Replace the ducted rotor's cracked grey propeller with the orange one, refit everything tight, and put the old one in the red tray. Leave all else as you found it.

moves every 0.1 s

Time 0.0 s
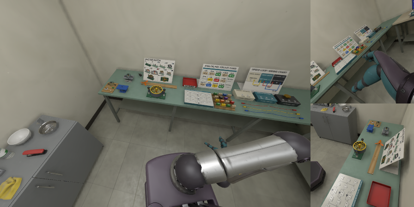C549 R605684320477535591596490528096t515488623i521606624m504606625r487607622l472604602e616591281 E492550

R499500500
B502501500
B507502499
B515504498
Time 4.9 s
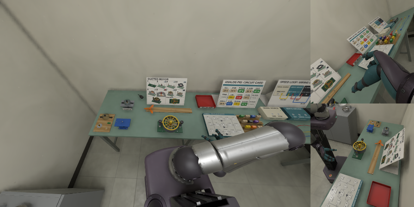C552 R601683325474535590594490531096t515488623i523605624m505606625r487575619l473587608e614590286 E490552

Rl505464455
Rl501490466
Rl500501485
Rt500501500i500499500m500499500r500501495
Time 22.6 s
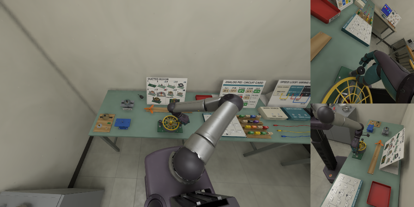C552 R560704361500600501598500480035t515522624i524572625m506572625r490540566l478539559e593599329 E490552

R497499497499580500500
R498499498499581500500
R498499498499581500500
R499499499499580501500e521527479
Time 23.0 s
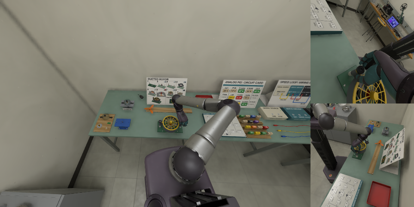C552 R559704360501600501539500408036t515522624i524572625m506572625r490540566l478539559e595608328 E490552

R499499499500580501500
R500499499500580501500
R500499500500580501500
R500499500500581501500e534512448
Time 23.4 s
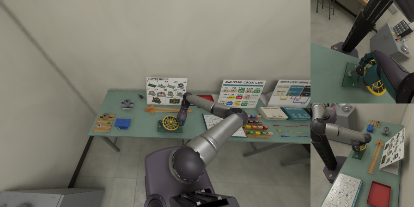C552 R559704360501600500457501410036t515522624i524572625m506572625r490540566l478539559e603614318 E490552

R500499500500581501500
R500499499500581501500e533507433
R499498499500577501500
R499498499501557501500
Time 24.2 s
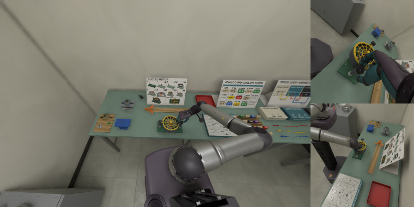C552 R559705360500600500400500491036t515522624i524572625m506572625r490540566l478539559e616616292 E490552

R499499499500501500500
hold
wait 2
R499500499t500505500i500495500m500495500
hold
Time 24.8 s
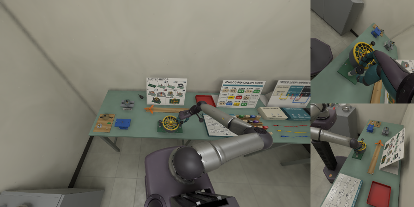C552 R559704360500600500400500492033t515523624i524570626m506571625r490540566l478539559e616616292 E490552

Rt500505500i500494500m500495500
R499500499500498500500t500499500i500494500m500495500
R499500499500488500500i500494500m500495500
R499500499500475500500i500499500m500495500
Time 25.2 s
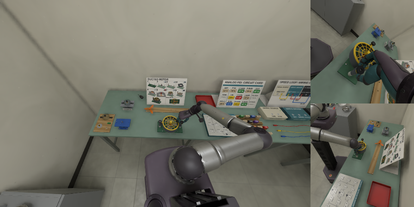C552 R559705360500600500400500491026t515524625i524564626m506565625r490540566l478539559e615616293 E490552

R500500499500455500500t500504499i499497499m500499499
R500500499500439500500t500511498i499494498m500497498r500500499l500501499
R500499499500428500500t501513497i499492498m500495498r500500497l501500497e472501559
R500499499500423500500t501512497l501501497
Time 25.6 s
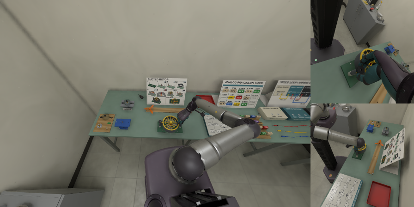C552 R559705360500600501415501447022t515526624i524564626m506563625r490540565l478539559e610617307 E490552

R500499499499421500500t501513497i499491498m500494498r500500497
R500499500499420499500t501515496i498490497m499493497r500500497l501501498
R500499500499420499500t501516496l500500498
R500499500499420499500r500500497l500500498e471481534
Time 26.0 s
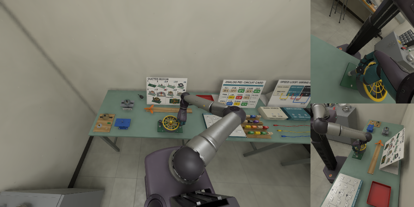C552 R559704360500600501494501400021t515527624i524564626m506562625r490540561l479540555e600613322 E490552

R499498500500420499500l500500498
R499499500500419499500i499489496r500501497l500501498
R499499500500419500500e485472512
R499499500500419500500e492471504
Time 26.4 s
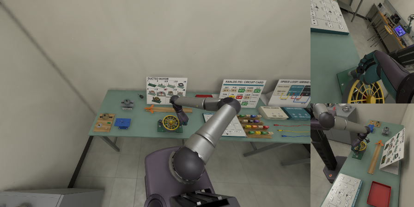C552 R559703360500600500571500430021t515527624i524564626m505562625r490541558l478541553e594605329 E490552

R499498500500419500500t502515496r500501499l500501498
R498498500500419499500e502467491
R498498500500420499500
R498499500500420500500t504515496i498490497r499501499
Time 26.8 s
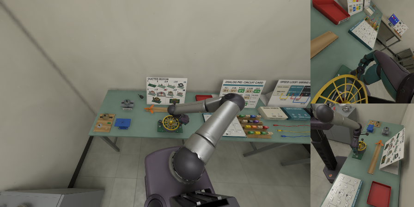C552 R560704360500600500600500498021t514527624i524563625m505562625r490542557l478542551e593596328 E490552

R498498499500420500500e514461468
R498498499500419500500
R497498499500419500500e520465454
R497498498500419500500
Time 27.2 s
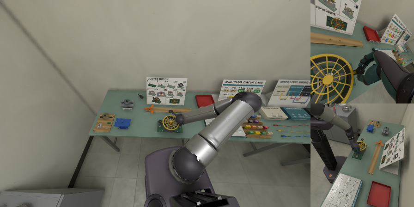C552 R560704361500600500559500581021t514525624i523562625m505561624r489543556l478542551e597584318 E490552

R497498498500419501500t504518495m501495498
R497498497500419501500
R498499496500419501500i499493498m500496498
R499499496500419500500
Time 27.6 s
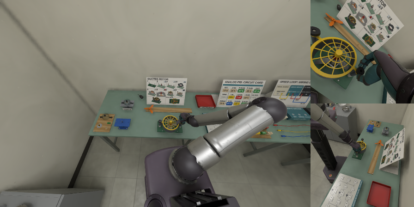C552 R558704362500600500477500597022t514524624i523560625m506560624r489543556l478542551e603578303 E490552

R500499495500419500500e529536465
R501499496500420500500e523543482
R501499497499420500500e513543504
R501499497499420501500
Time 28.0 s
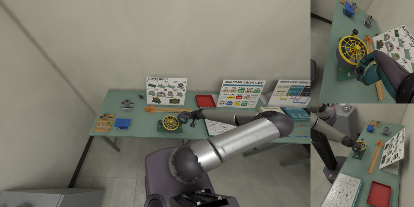C552 R558704361501600500417501555022t515525624i523561625m506561624r489543556l478542551e611589296 E490552

R501499498499420501500
R501499498499420501500
R501499499499420500500
R500499499499420500500
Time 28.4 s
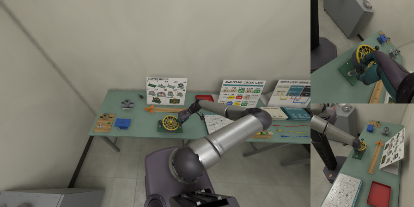C552 R559704360500600501407501463021t516526624i524563626m506562624r489543556l478542551e608598308 E490552

R500499499498420500500
R500499500498420499500t500516496i498489497e461502552
R500499500499420499500
R500499500499424499500
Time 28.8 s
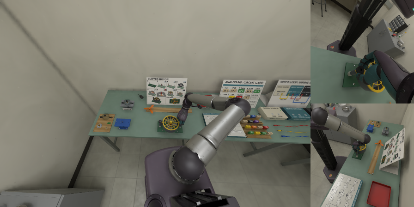C552 R559704360500600501468501405021t516527624i523564626m506562624r489543556l478542551e597599325 E490552

R500499500499444499500
R499499501499467499500
hold
R499499500
